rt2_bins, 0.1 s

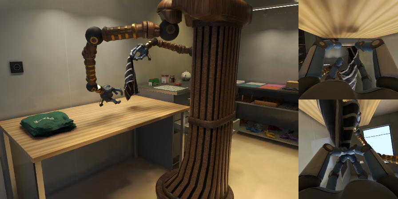R 660 25 1268, 8 86 -50, -54 46 71, 5, tips 0 -15 174, 12 -3 173, 2 10 172, -12 -2 173. L 635 228 945, 9 -89 -44, 67 38 -63, 65, tips 0 43 179, 43 0 179, 0 -42 179, -42 0 179. Base. Camera -762 1294 1319, 68 -70 -22, -72 -69 0

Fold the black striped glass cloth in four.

0 128 128 128 128 128 128 255 128 128 128 128 128 128 128 128 128 128 128 128 128 128 128 128 128 128 170 128 128 128 128 128 128 128 128 128 128 128 128 128 128 128
